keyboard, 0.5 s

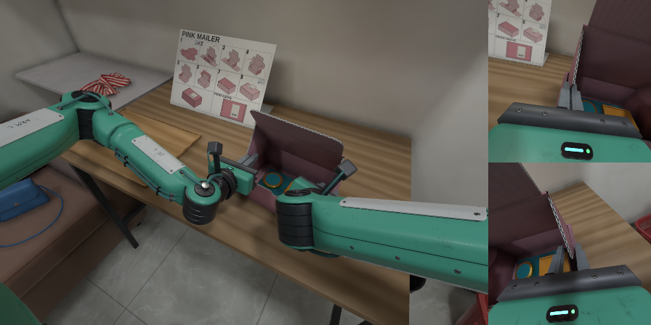R 193 417 330, 52 53 67, 77 6 -64, 22. L 22 417 445, 51 20 83, 86 -5 -52, 2. Base. Camera 523, 0 70 71, 100 0 0

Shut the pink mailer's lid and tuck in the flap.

R> a7 r67 s65 i5 e13 j14 z5 L> a3 w2 i1 e3 j1 x2
